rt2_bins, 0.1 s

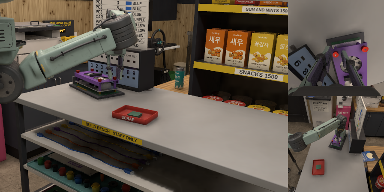R 761 147 90, 0 0 -100, -95 33 0, 28. Base. Camera -123 -876 400, 69 66 -29, 70 -72 4

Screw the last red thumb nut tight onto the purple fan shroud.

0 128 128 134 128 128 128 195 128 128 128
